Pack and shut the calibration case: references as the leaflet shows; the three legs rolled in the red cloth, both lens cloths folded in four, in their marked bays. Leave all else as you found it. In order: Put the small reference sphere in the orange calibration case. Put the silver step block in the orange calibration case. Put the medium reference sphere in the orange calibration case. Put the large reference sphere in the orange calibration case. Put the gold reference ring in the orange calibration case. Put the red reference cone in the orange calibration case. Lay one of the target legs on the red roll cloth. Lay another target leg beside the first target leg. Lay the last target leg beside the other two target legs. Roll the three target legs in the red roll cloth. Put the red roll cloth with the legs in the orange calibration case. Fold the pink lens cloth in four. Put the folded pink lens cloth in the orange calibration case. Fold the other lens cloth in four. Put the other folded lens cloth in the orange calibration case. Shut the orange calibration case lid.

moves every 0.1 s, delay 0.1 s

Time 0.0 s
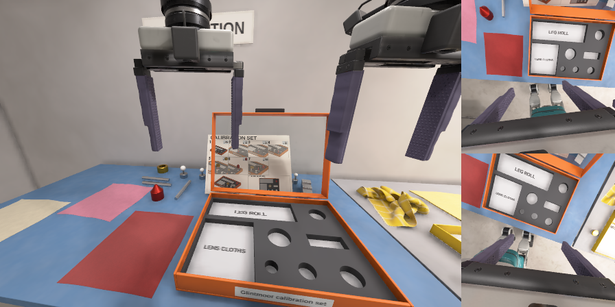C517 R556519307500600500600500509128e599483253 L485518319500600500600500509128e445486266 E495518

hold
E510503
E535510
E569519
E598527
E611530
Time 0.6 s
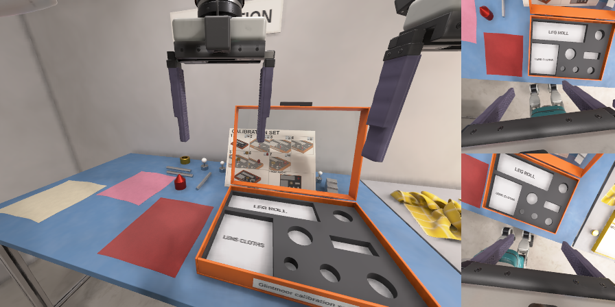C520 R570518295500600500600500491128e602482235 L502517321500600500600500491128e453485276 E505521

E605529
E580522
hold
hold
hold
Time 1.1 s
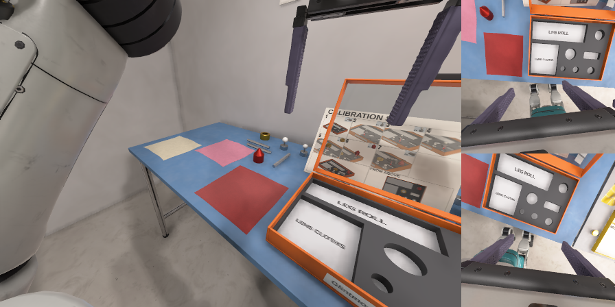C527 R592515260500600500586500449128e595479192 L542515312500600500586500449128e478483292 E531528

hold
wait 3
E496501
E479503
E452506
E420510
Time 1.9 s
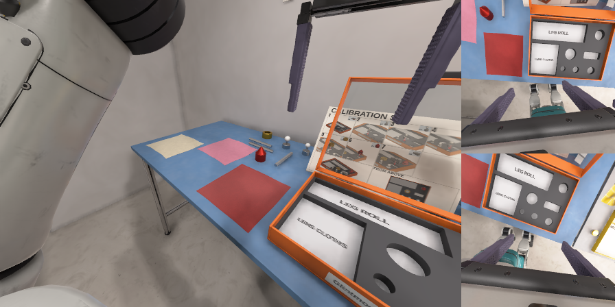C528 R592515260500600500586500449128e595479192 L542514312500600500586500450128e478482292 E530528

E390514
E367517
E353519
E349520
E355519
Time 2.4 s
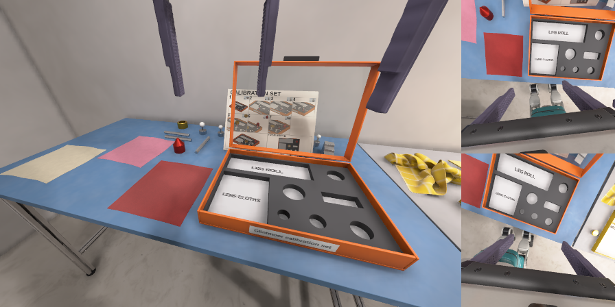C532 R559514306500600500600500506128e600477251 L488513321500600500600500506128e446481270 E497533

E371517
E396514
E428509
hold
hold
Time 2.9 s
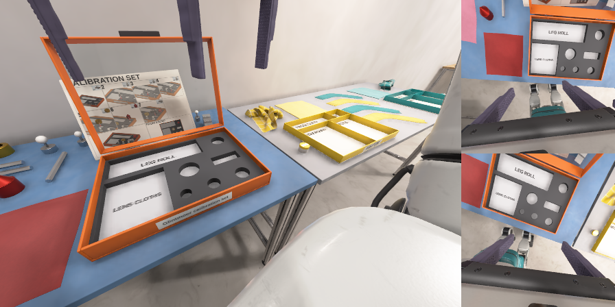C537 R499512326500600500575500566128e565475308 L434511294500600500575500567128e433479228 E458538

hold
hold
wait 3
B500500499
B500500494
B500500486
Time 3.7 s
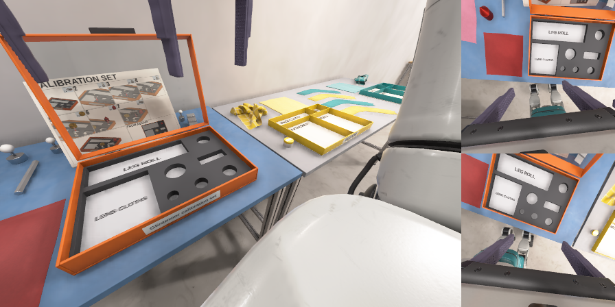C537 R493512326500600500571500570128e560475312 L431511290500600500571500571128e433479224 E455538

B500500478
B500500470
R501500500 B500500463
L501500501 B500500455
B500500449
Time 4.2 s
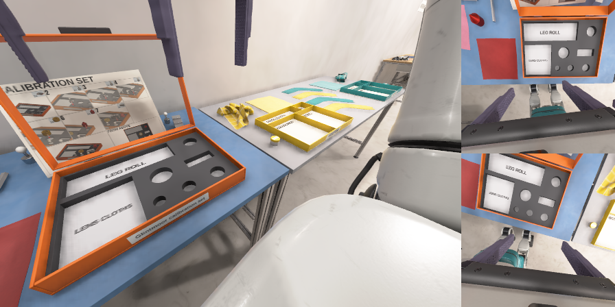C537 R493512326500600500571500571128e560475312 L431511290500600500571500571128e433479224 E455538

B500500443
B500500437
R501500500 B500500432
B500500428
B500500425
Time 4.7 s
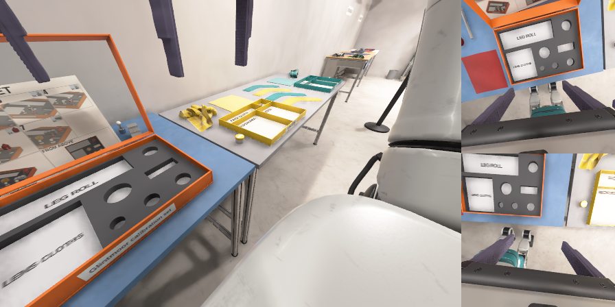C537 R494512326500600500571500570128e561475312 L431511290500600500571500571128e434479224 E455538

B500500422
B500500420
B500500419
B500500419
B500500420
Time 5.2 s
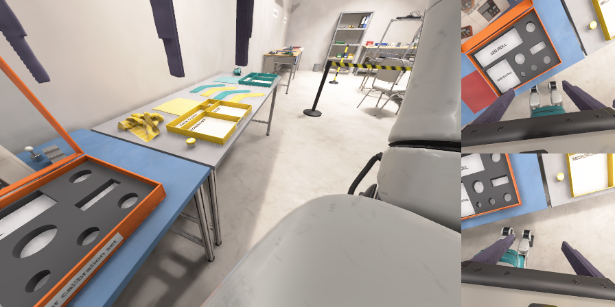C537 R494512326500600500571500570128e561475312 L431511290500600500571500571128e434479224 E455538

B500500421
B500500423
B500500426
B500500430
B500500435
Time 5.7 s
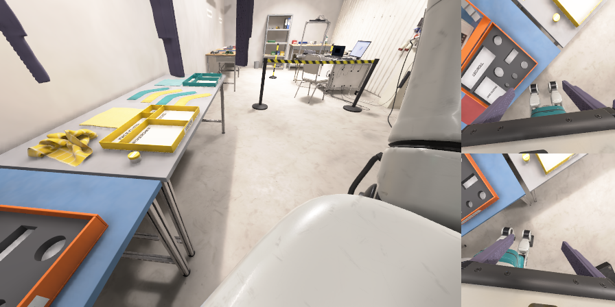C537 R494512326500600500571500570128e561475312 L431511290500600500571500571128e434479224 E455538

B500500440
B500500445
B500500451
R499500500 B500500459
B500500466
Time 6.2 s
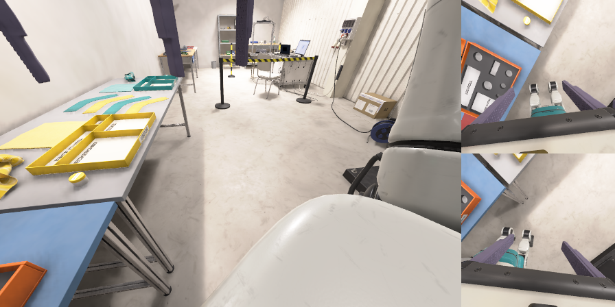C537 R494512326500600500571500570128e561475312 L431511290500600500571500571128e433479224 E455538

B500500474
B500500482
L499500499 B500500489
R499500500 B502500496
B510500500
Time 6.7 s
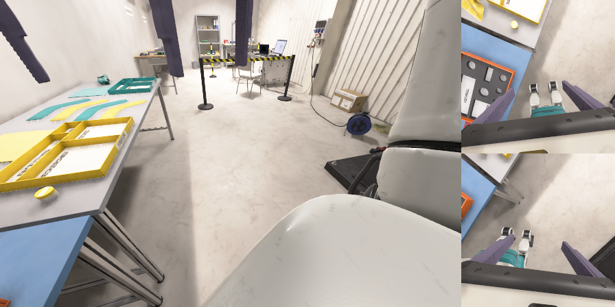C537 R493512326500600500571500570128e560475312 L431511290500600500571500571128e433479224 E455538

R499500500 B523500501
B536500500
B547500500
B555500499
B559500499
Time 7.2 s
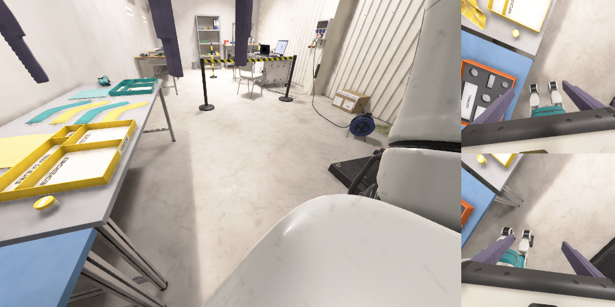C537 R493512326500600500571500570128e560475312 L431511290500600500571500571128e433479224 E455538

B561500500
B559500500
B554500500
B546500500
B536500500
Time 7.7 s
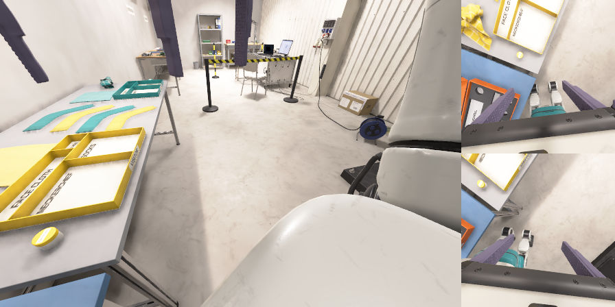C537 R493512326500600500571500570128e560475311 L431511290500600500571500571128e433479224 E455538

B523500500
B510500500
B502500502
B499500507
B499500513
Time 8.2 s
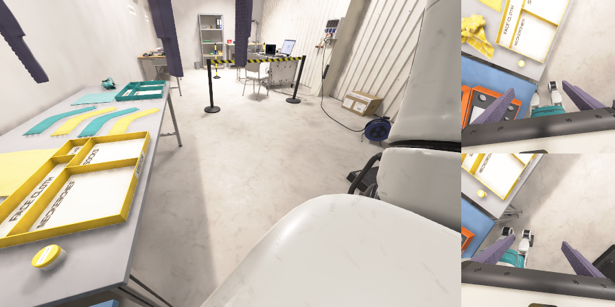C537 R493512326500600500571500570128e560475312 L431511290500600500571500571128e433479224 E455538

B500500519
B501500525
R499500500 B501500531
B500500537
L499500499 B500500542
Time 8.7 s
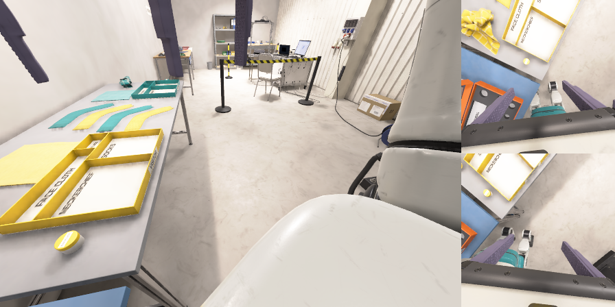C537 R493512326500600500571500570128e560475312 L431511290500600500571500571128e433479224 E455538

B500500547
B500500551
B500500556
B500500561
B500500565
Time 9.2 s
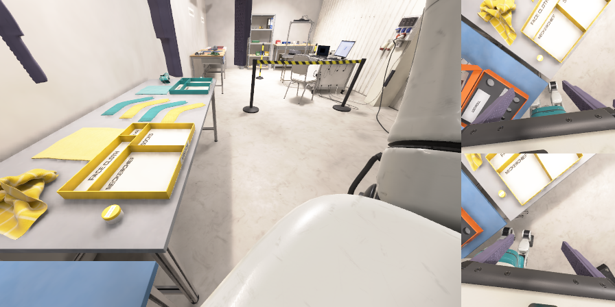C537 R493512326500600500571500571128e558475313 L430511290500600500571500571128e433479222 E455538

R499500500 B500500568
B500500571
B500500575
B500500577
B500500579
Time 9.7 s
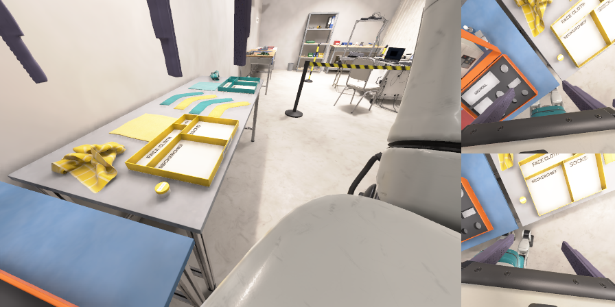C537 R493512326500600500571500571128e560475311 L430511290500600500571500571128e433479224 E455538

L500500499 B500500581
B500500583
B500500583
R500500499 B500500583
B500500584
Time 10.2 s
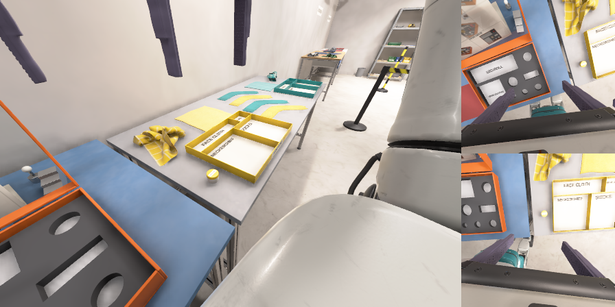C537 R493512326500600500571500571128e560475312 L430511290500600500571500571128e433479223 E455538

B500500584
B500500583
B500500581
B500500579
B500500577
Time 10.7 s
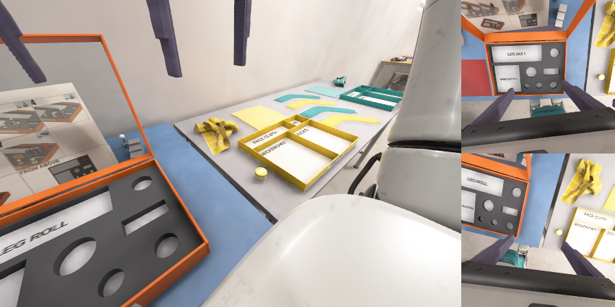C537 R493512326500600500571500571128e560475311 L430511290500600500571500571128e433479223 E455538

B500500575
B500500572
B500500569
B500500565
B500500561
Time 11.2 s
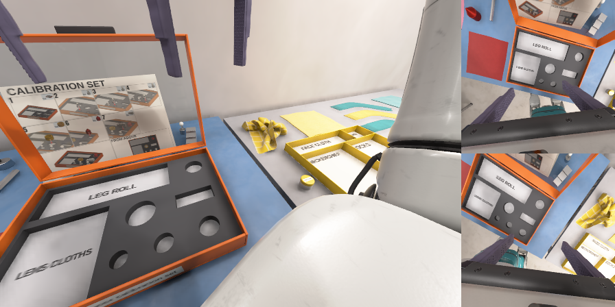C537 R493512326500600500571500571128e557475313 L430511290500600500571500571128e433479221 E455538

B500500557
B500500553
L500500501 B500500548
R501500501 B500500542
B500500537
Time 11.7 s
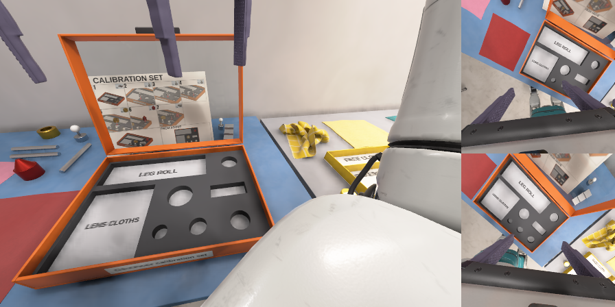C537 R493512326500600500571500571128e560475312 L430511290500600500571500571128e433479224 E455538

B500500532
B500500526
L501500500 B500500520
B500500514
R501500500 B500500508
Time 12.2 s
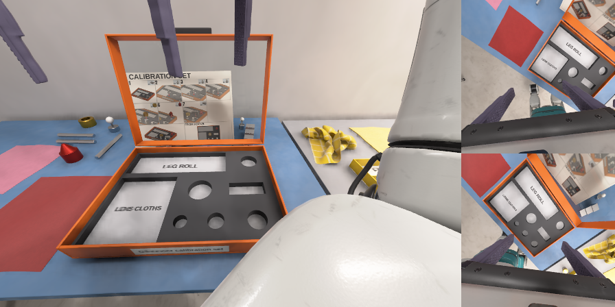C537 R493512326500600500571500570128e560475312 L430511290500600500571500571128e433479224 E455538

hold
hold
hold
hold
E499500
E493493
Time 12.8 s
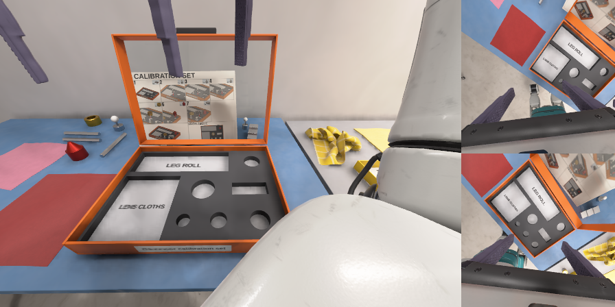C537 R493512326500600500571500570128e560475312 L431511290500600500571500571128e433479224 E455538

E483481
E478473
E482478
hold
hold
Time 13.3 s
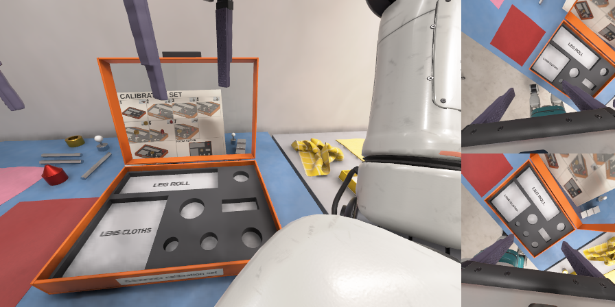C532 R485514324500600500565500576128e553477315 L426513283500600500565500576128e434481217 E450532

hold
hold
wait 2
R507502504501499501500
R514505508501498502494
R523508512502497504500
